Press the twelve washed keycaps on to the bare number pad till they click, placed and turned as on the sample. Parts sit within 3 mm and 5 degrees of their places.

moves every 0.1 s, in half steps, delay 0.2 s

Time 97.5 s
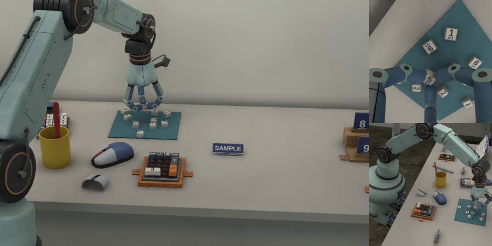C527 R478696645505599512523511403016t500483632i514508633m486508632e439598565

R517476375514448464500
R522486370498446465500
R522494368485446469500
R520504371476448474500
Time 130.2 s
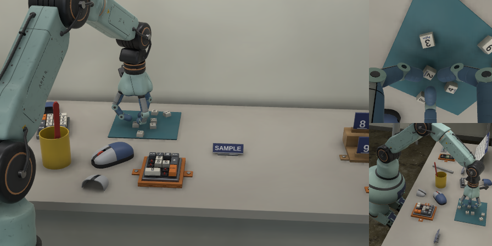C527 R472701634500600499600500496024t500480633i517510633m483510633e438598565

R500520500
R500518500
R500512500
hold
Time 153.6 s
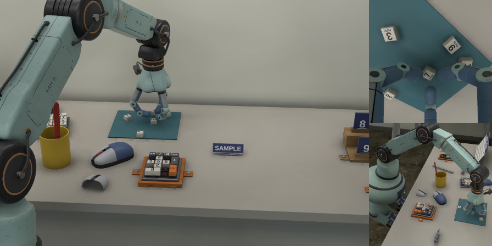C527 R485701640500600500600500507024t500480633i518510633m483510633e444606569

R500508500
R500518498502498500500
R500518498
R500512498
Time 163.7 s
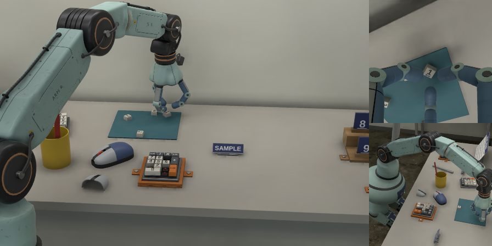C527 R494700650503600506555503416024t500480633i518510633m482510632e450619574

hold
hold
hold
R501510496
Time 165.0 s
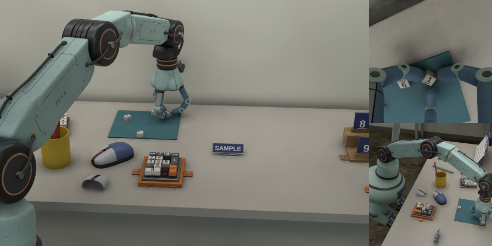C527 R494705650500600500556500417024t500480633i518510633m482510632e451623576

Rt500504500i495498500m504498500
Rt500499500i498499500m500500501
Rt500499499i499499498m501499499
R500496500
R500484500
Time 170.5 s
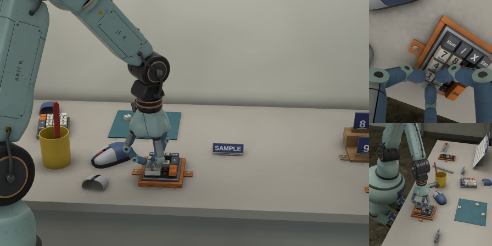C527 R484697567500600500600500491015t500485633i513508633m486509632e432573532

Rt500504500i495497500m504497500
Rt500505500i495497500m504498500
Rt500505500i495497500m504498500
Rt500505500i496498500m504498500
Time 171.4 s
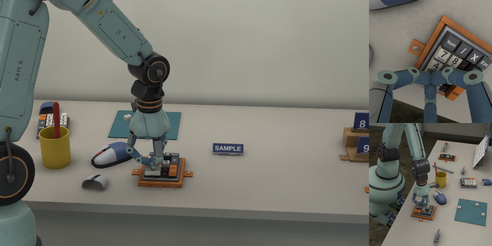C527 R484697567500600500600500491000t500493634i506504635m492504634e432573532

R500506500
R500504500500490500500
R500504500500482500500t500503498i496497497
hold
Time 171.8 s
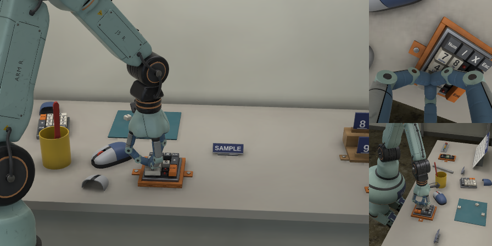C527 R484698567500600500600500492000t500493633i505504634m493504633e432574532

R500502498500496500500
R498494498t500502498i496498497
R498484500
R500476500
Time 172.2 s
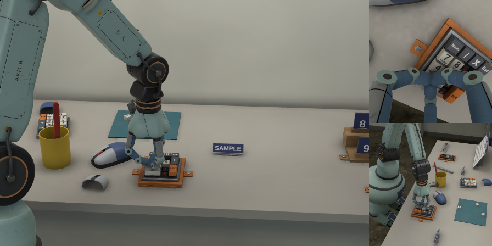C527 R484698567500600500600500499000t500493633i505504634m493504633e432574532

R502476500
R500486500i496498497m504498498
R500496500t500502498
hold
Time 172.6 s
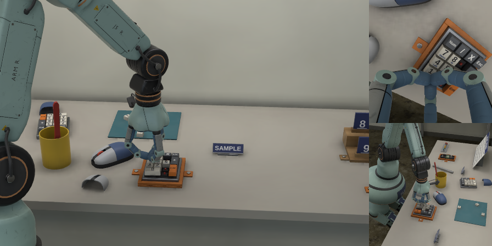C527 R484693567500600500600500499000t500493633i505504634m493504633e430572530

hold
R500514500
R500528500
R500530500
R500526500
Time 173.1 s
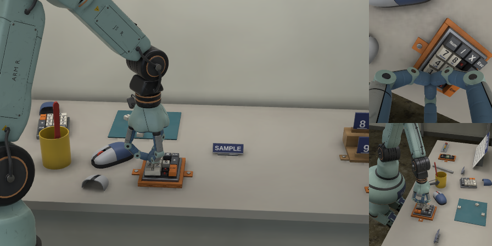C527 R484695567500600500600500499000t500492633i506504634m493504633e430572530

R500518500
R498520500t500506497i492496495m508496495
R500522500t500513491i483490485m517490486
R500522498t500520484i476486473m524486475
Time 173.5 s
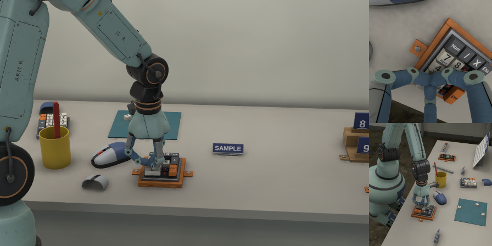C527 R484698567501600500600499499000t500492632i505504632m493504632e433574532

R498522498i475485473m524486475
R498518498t500519485i475486474m524487476
R498500498
R498482498t500519485i475485474
R498480498t500519484
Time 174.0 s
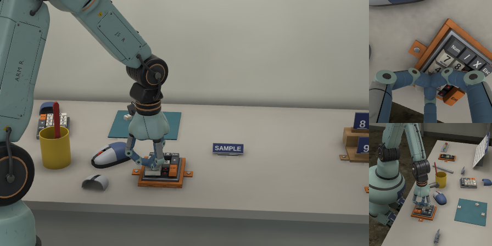C527 R484699567501600501600499499000t500494630i505504631m494503630e433574532

hold
R500498500m524486474
hold
R502498502502500498500
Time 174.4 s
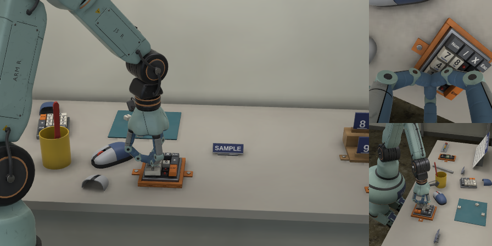C527 R484696567500600500600500499000t500495632i505504632m494503632e431573531

R498492510510500491500t500512489i482489482m517490483
R494488521519502483500t500497498i499499495m502500495
R488484545531504475500t500486500i512507500m490507500
R486482569539504472500t500485501i513508501m488508501
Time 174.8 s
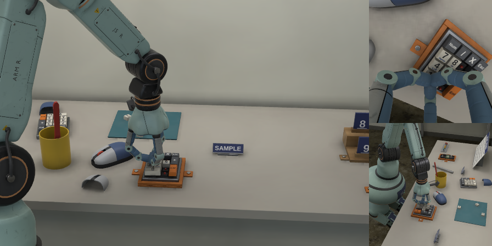C527 R484695568503600503600497499000t500495632i505504632m494503632e430572530

R485480589536506480500
R485484603528506489500
R483492613521506497500m498501501
R483500615511506506500
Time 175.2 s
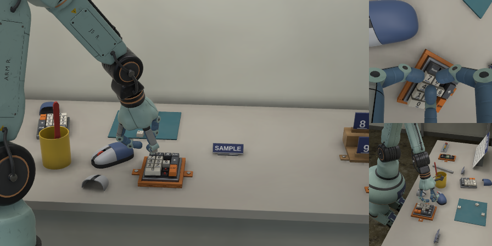C527 R482691582521594526598481493022t500480632i516510632m484510632e423570526

R483512613500506512500t500501500
R484524607487506518500i500499500
R490538585472504524500m501499500
R496542558459504526500
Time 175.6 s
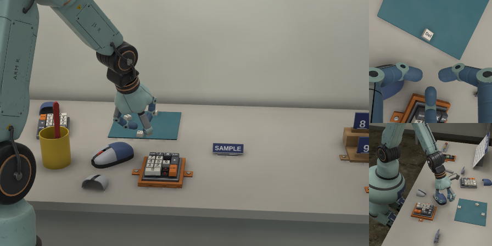C527 R479691603521592533598483487026t500479632i518511633m482511633e427574535

R499536530462504522500
R500526514471502515500
R501512504484500510500
hold
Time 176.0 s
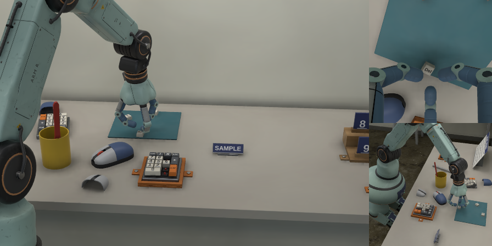C527 R476700619504600507599497485024t500480632i518510633m483510633e436587554

R500500498
hold
R500502500
R500510502
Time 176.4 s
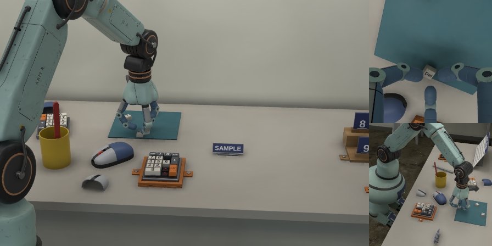C527 R476701619500600500599500485024t500480632i518510633m483510633e438591557

R500518502
R500516500
R500510500
R500506500
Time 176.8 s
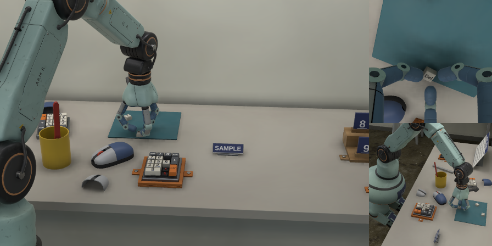C527 R476703620500600500599500485024t500480632i518510633m483510633e439591558

hold
hold
hold
Rt500504500i496497500m504497500
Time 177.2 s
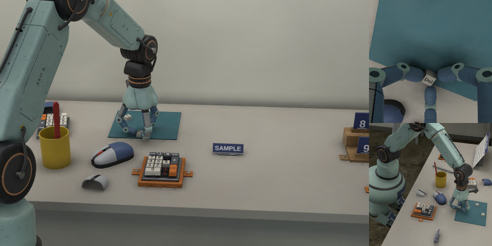C527 R476705620500600500599500485024t500480632i518510633m483510633e439592558

hold
Rt500504500i495497500m504498500
Rt500504500i495498500m505498500
Rt500500499i498500499m502499499
Rt500499499
R500496500
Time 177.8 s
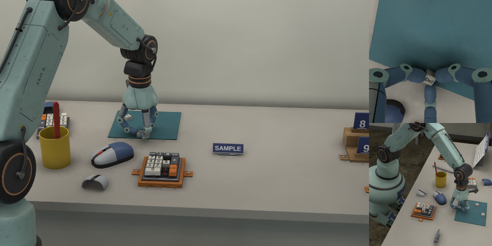C527 R476705620500600500599500485016t500484633i514508634m486508634e439592558

R500484500
R501468494507500495500i499499499
R502456486520500489500m501500499
R507446461534498481500
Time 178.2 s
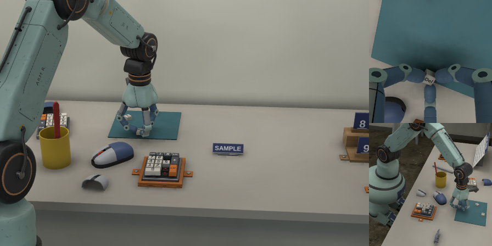C527 R476703620500600501599500485017t500482632i514508633m486507633e438591558

R516442430543496475500
R524448403539498472500
R531462386526500476500
R534478380509498481500
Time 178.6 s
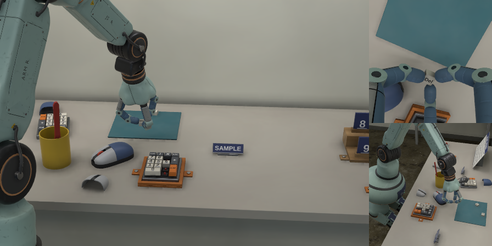C527 R479691609515595527598489486017t500482632i514507633m486508633e431578542

R534494380496498487500m501499499
R536508382487500496500
R536520384477500506500
R533530402469498517500
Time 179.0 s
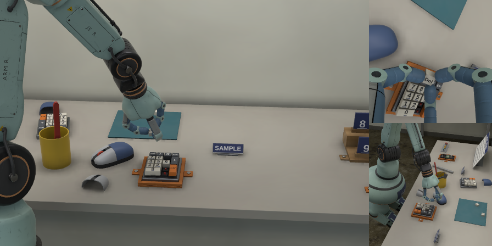C527 R487686584526591533596477485017t500482632i514507633m486507633e422569524

R529536426462498530500
R521536449462498534500
R513530472469498529500
R506518489481500519500
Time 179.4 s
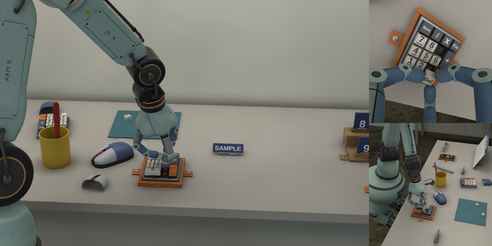C527 R493692564511599512599490491017t500482632i514507633m486507632e427570526

R503508496490500509500
hold
hold
R500506500500502500500
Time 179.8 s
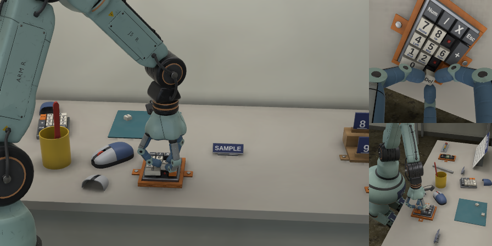C527 R494696561500600500600500492017t500482632i514507633m486507632e436574531

R500512498500504500500
R500512498
R500508500500502500500
hold
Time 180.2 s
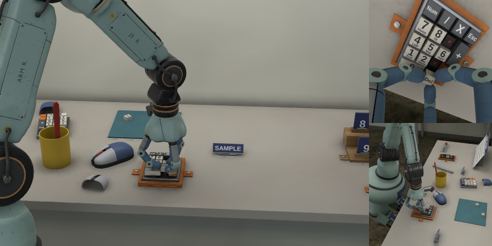C527 R494697561500600500600500490017t500482632i514507633m486507632e437575531

hold
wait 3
Ri500500499
Ri499500500m501500500
Rt500498500i502501500m498501500
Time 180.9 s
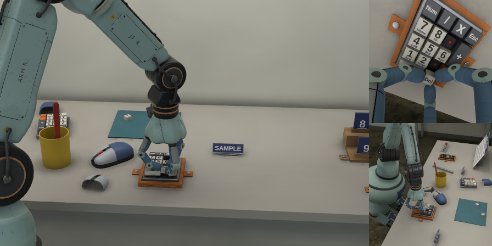C527 R494698561500600500599500490017t500482632i514507633m486507632e437575532

Rt500497500i502501500
Rm498501500
Rt500499500i502501500m498502500
R500498500i501501500
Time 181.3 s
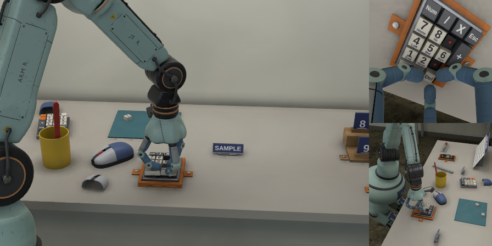C527 R494698561500600500599500490020t500480632i516508633m485508632e437575532

R500494500i501501500
R500494500t500500501
hold
hold
Rt500505500i495498500m504498500
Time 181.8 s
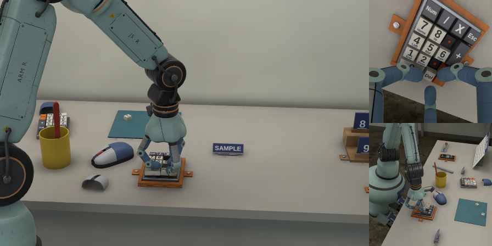C527 R494697561500600500599500490023t500480632i517509633m483509633e437575532

hold
Rt500505500m504498500
Rt500504500i496497500m504498500
Rt500504500i496497500m504498500
Rt500504500i496497500m504498500
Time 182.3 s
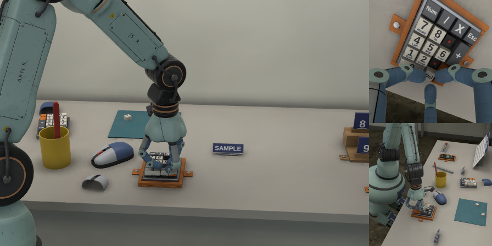C527 R494697561500600500599500490015t500484633i513508633m486508633e437575532

Rt500505500i495498500m504497500
Rt500505500i495498500m504497500
Rt500505500i495498500m504497500
Rt500505500i496498500m505498500
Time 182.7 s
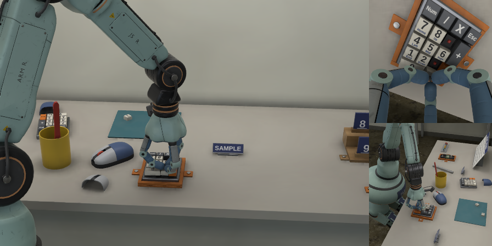C527 R494697561500600500599500490005t500489633i509505633m491506633e437575532

Rt500502499i497498498m503499498
R498500502t500503498i495497497m505498497
R494502501t500504497i495496496m505497496
R496508501
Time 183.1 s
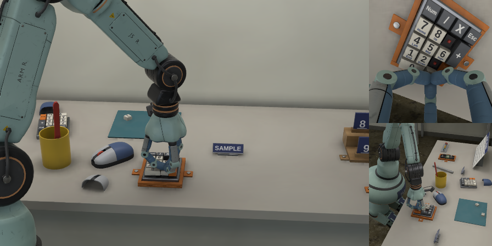C527 R494697561500600500599500490000t500493634i506504634m493504634e437575532

R498514500
R500516500t500507495i491494493m509495493
R500522500t500514490i482489484m519490484
R500524500t500520483i475484473m526486473
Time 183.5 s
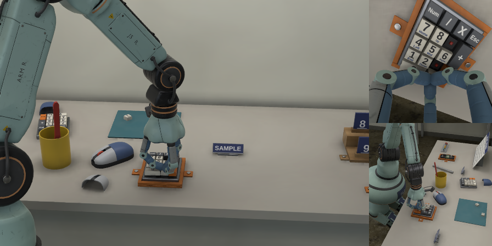C527 R493698561500600501599500490000t500493633i506504633m493504633e437575532

R500524500t500521483i475484472m525486473
hold
R500518500i476485474m525487475
R500500500
R500484498
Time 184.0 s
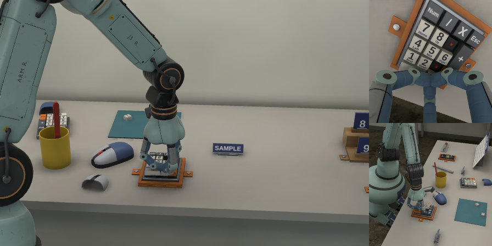C527 R493699561501600501599499490000t500494631i505504631m494502631e437575532

R500482498m525487474
R498488500i476485472m525486473
hold
hold
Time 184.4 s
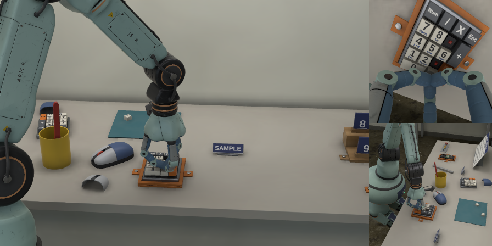C527 R493696561500600500599500490000t500495632i504504632m494503632e436574531

R500492512505500493500t500519483i476485473m525487474
R497484528513500486500t500512489i483489482m518491482
R493478556522502479500t500497497i499499494m502500494
R490478582531504475500t500485501i512506500m490508500
